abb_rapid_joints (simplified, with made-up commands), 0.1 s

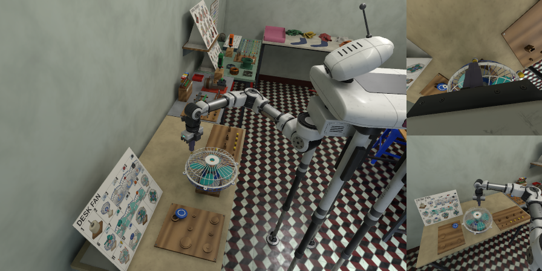R joints 55 97 -85 95 -83 93 -97, 769 -62 167, 1 1 -100, -67 -74 -1, 0. Torso joints 642. Base. Camera 732 970 1044, -1 -79 -61, -100 -2 5
MoveAbsJ [55.0,96.9,-85.3,95.4,-82.6,93.4,-97.1], v10, fine, tool0;
g_MoveTo 0.0;
Set_torso [642.2];
Set_base [0.0,0.0,0.0];

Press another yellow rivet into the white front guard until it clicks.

MoveAbsJ [55.1,96.7,-85.5,95.5,-82.8,93.2,-97.1], v20, fine, tool0;
